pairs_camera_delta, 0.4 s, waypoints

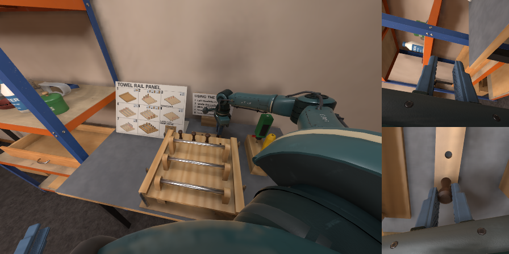R 156 24 720, 0 77 64, -13 -64 76, 19. L -399 276 337, -35 -59 73, 2 77 63, 24. Base. Head -35 40. Camera 539, 0 -77 -64

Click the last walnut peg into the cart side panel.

R: position x=+0 y=-67 z=-64 grip=-19 | base forward=+0 left=+0 turn_left=+0.0 | head pan=+0.1 tilt=+0.0
